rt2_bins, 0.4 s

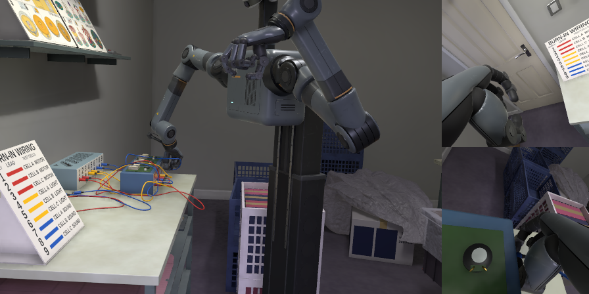R 160 -608 849, 15 -4 -99, -83 -55 -10, 0, tips 15 36 107, 25 56 109, 6 45 63, -14 43 56. L 391 440 1297, 20 -2 -98, -97 11 -20, 10, tips 18 -28 107, 26 -65 109, 6 -44 75, -13 -40 67. Base. Camera 923 1381 1307, -45 -88 -16, -89 45 4

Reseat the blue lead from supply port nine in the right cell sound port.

0 134 127 129 128 128 128 255 131 137 123 128 119 121 128 128 128 128 128 128 127 128 128 128 128 128 228 128 128 128 128 128 128 128 128 128 128 128 128 128 128 128
